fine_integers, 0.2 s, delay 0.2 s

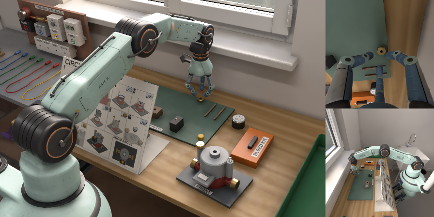R 659 -39 64, -1 0 -100, 79 -62 -1, 36, tips 0 -26 147, 23 13 147, -23 13 146. Base. Camera -443 -704 936, 63 50 -59, 57 -82 -7
65935,-3874,6422,-28213,-13694,58,3587,0,-2568,14660,2293,1275,14693,-2252,1278,14622,0,0,0

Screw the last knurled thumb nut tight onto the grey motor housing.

66472,-3623,5822,-27948,-14219,-61,3607,0,-2565,14664,2286,1263,14697,-2267,1277,14618,7,1,4
